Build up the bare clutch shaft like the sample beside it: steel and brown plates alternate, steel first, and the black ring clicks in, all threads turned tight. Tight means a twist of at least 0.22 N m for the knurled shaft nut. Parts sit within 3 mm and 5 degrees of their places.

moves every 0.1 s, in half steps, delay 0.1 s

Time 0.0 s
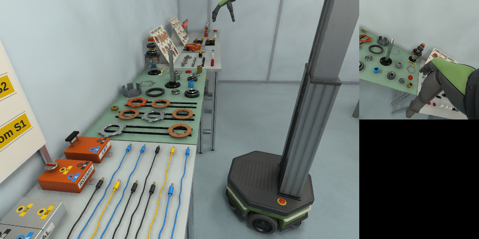C531 R563538598500600500408500538096t515488623i521606624m504606625r487607622e603426619

hold
Rm500498500
Ri498500500m500481499r500489501
Ri496500500m500456485r500458494
Ri495500500m502444462r502436467
Rm502457456r503447447
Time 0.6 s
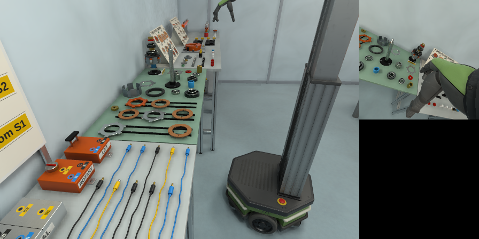C531 R563538598500600500408500538087t515488623i518605624m504574618r487579621e603426619

Ri498500500m502481467r502475456
Rr501496477
Rm500499493r500499493
Rt500501500i499499500m500500496r500500495
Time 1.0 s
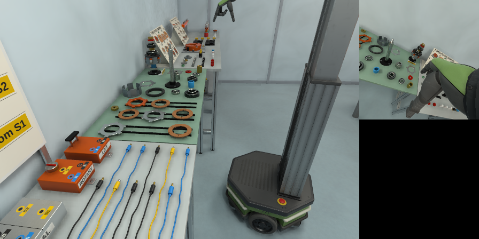C531 R563538598500600500408500538072t515488623i516605624m506544578r490540571e603426619

R505504508498504502500t500509501i499491501r500501496
R517512521494508504500t500512501i500489501
R532522536490514507500t500515501i500485501
R545534547485518509500t500503501i500497501
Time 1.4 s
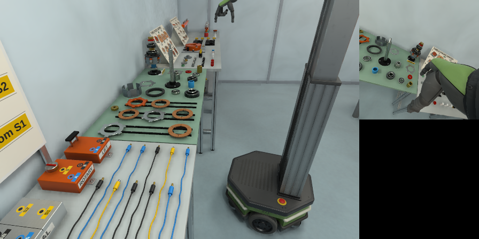C531 R564540600498600497409500542057t515497624i515595625m506544575r490540566e608428622

R553544548483522513500t500515501i500485501m500500498r500500499
R555552542483522513500t500505500i500496500m500500499r500499500
R552556533485524515500t500515500i501486500m500500498r500500499
R548562529487526515500t502530495i503472495m500500497r500500497
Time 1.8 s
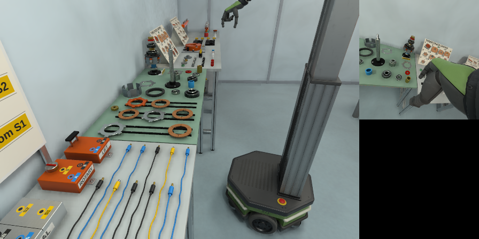C531 R575549609488598487416498555040t515509625i515584626m506544574r490540566e643449631

R544568525487528517500t500497499i500503499m500500501r500500501
R540574525489528517500
R535580524489530517500i498520501m500500502r500500502
R525588522491532517500m500500501
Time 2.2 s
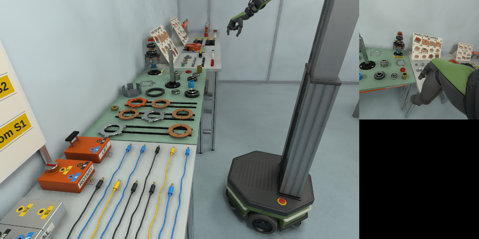C531 R583563615474595482429494570037t515511624i516583625m506544574r490540566e673478619

R513594521491534517500
R501598522491534515500
R490602525489534515500
R476602527489532515500
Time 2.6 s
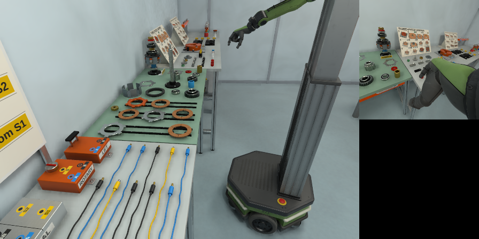C531 R585583619458589483448492585044t515507624i515586625m506544574r490540566e683506596

R464600526487532513500
R452594525487530511500
R449584521487526509500
R453562513490520507500
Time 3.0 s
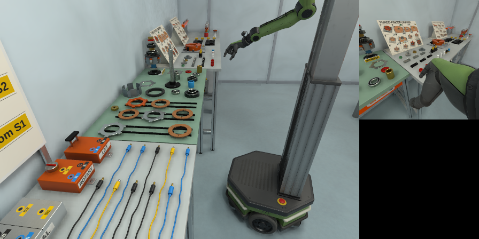C531 R577603624447583486469496595044t515507624i515586625m506544574r490540566e671527580

R468540506492512505500
hold
R498504504
hold
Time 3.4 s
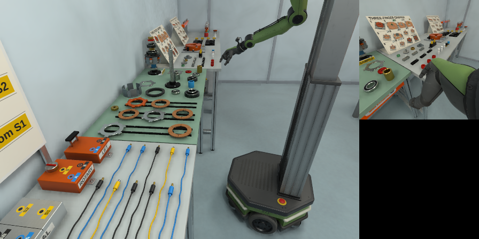C531 R571610625443581486476500597044t515507624i515586625m506544574r490540566e659534575

hold
hold
hold
B500500503
